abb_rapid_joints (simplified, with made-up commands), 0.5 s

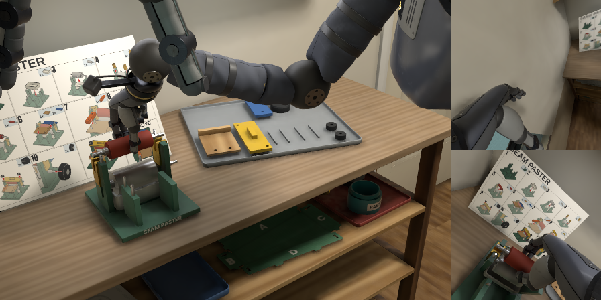R joints 31 0 -27 84 -22 -99 67, 599 -143 139, 1 1 -100, 67 -75 0, 30, tips 15 25 124, 23 70 125, 6 70 125, -10 43 56, -22 42 51. L joints 10 83 36 112 87 -101 18, 397 464 514, 0 0 -100, -100 0 0, 96, tips 15 12 123, 21 -106 124, 4 -106 125, -13 -107 122, -28 -104 102. Torso joints 811. Base. Camera 282 738 619, 12 -87 -48, -99 -12 -4
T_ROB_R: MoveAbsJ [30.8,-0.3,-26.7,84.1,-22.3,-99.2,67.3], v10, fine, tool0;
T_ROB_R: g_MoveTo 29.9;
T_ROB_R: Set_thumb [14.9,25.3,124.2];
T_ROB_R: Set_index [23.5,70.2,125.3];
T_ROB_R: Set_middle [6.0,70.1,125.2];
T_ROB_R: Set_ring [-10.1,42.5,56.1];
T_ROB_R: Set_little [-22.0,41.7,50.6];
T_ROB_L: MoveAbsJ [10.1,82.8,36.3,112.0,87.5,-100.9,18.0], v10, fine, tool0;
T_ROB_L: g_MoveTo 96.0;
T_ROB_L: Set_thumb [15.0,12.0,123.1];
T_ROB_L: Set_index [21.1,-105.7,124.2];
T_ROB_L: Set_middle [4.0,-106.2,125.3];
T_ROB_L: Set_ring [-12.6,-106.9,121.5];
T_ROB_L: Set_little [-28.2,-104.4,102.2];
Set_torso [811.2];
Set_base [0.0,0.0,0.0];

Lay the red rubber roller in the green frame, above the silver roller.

T_ROB_R: MoveAbsJ [30.3,-0.3,-26.8,83.4,-22.4,-98.0,67.8], v20, fine, tool0;
T_ROB_R: g_MoveTo 15.0;
T_ROB_R: Set_thumb [17.0,50.7,116.5];
T_ROB_R: Set_index [21.8,57.5,122.1];
T_ROB_R: Set_middle [5.3,57.5,121.2];
T_ROB_R: Set_ring [-10.6,42.0,56.7];
T_ROB_R: Set_little [-21.7,41.7,50.5];
T_ROB_L: MoveAbsJ [10.1,82.8,36.4,112.1,87.5,-101.0,18.0], v10, fine, tool0;
Set_base [-0.2,0.0,0.0];
